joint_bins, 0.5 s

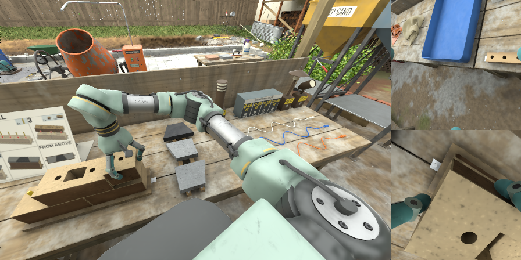R joints 87 11 -75 95 -141 132 140, 465 14 975, 0 -1 -100, 25 97 -1, 90, tips 0 -40 146, 54 23 148, -55 23 147. L joints 119 -5 79 132 83 104 118, 372 571 1167, 67 47 -57, 37 -88 -29, 142, tips 0 82 146, 71 -41 147, -71 -41 147. Torso joints 331. Base. Head -33 41. Camera 90 -37 1375, 63 -41 -66, -55 -84 1

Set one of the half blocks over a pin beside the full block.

121 128 125 129 124 122 131 134 128 128 128 128 128 128 128 128 128 128 128 128 128 128 128 128 255 128 128 128 128 128 128 128 128 128 128 128 128 128 128 128
